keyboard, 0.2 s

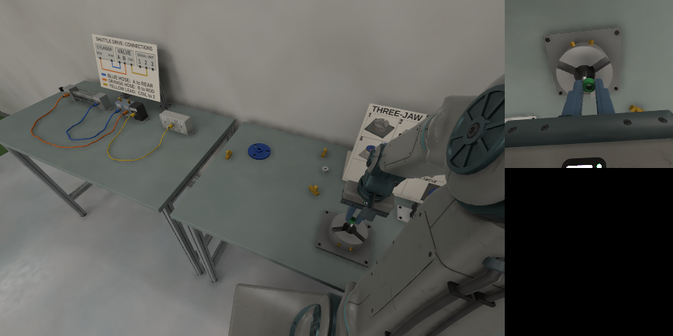R 288 551 321, 0 100 0, -91 0 41, 16. Base. Camera 675, 0 73 68, 100 0 0

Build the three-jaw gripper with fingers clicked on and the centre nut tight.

> d7 f4 w1 x16
